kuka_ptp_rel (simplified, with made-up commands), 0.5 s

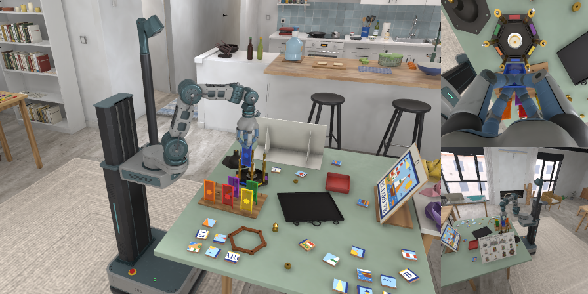R joints 23 -62 11 96 -4 73 102, 493 175 1041, -1 2 -100, 52 -86 -2, 6, tips 0 -12 156, 13 0 157, 0 12 157, -12 0 157. Torso joints 587. Base. Camera 950 -1283 1801, -34 82 -45, 92 38 0

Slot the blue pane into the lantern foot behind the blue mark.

PTP_REL {A1 1.16, A2 -1.80, A3 5.11, A4 8.13, A5 1.55, A6 -13.24, A7 -1.06}
GRIP(0.0)
